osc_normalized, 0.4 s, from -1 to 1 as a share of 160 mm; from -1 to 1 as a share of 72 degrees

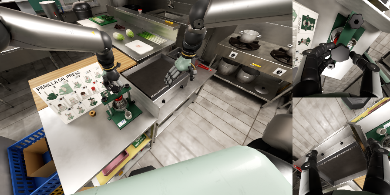R 514 -303 332, 0 0 -100, 0 100 0, 126, tips 0 -75 145, 23 74 147, 0 74 147, -23 74 147. L 621 57 252, 0 0 -100, -62 -78 0, 48, tips 0 31 144, 23 -25 145, 0 -35 147, -23 -26 146. Base. Camera 132 -21 726, 61 -15 -78, -24 -97 0

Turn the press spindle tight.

[0.000, 0.000, 0.000, 0.000, 0.000, 0.000, -1.00, 0.000, 0.000, 0.000, 0.000, 0.000, 0.000, 0.000, 0.000, 0.000, 0.000, 0.000, 0.000, -0.003, 0.005, -0.002, -0.001, 0.001, -0.129, 0.21, 0.000, 0.110, 0.030, 0.000, -0.021, 0.001, 0.000, -0.102, 0.019, 0.000, -0.033, 0.007, 0.000, 0.000, 0.000]
